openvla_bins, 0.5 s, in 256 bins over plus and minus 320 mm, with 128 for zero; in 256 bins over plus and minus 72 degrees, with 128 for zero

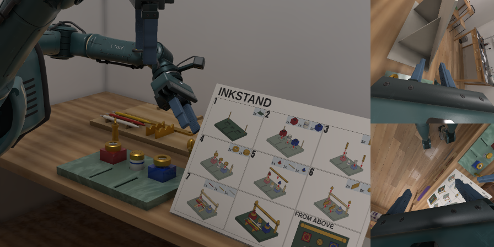R -67 -125 1034, -3 95 32, -17 -32 93, 110. L 10 3 1381, 37 78 -51, -55 -26 -80, 36. Base. Camera 613, 3 -95 -32

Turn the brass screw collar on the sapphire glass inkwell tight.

128 128 128 128 128 128 255 139 130 119 128 128 127 83 128 128 128
